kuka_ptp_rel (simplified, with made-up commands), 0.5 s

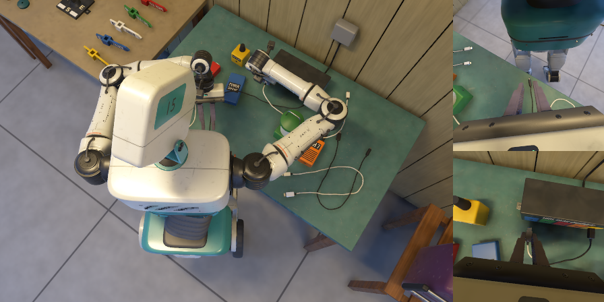R joints 85 53 -88 107 -113 88 87, 518 -298 830, 28 -18 -94, -55 -84 0, 16. L joints 85 1 -78 90 -67 100 -81, 273 -75 912, -46 -4 -88, -10 100 1, 25. Torso joints 275. Base. Camera -240 -193 2095, 33 4 -94, 4 -100 -3

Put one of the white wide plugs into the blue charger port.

R: PTP_REL {A1 -0.56, A2 -0.67, A3 0.17, A4 -6.24, A5 -0.06, A6 -2.38, A7 -5.06}
R: GRIP(0.0)
L: PTP_REL {A1 0.00, A2 -0.03, A3 -0.01, A4 -0.08, A5 0.00, A6 0.02, A7 -0.04}
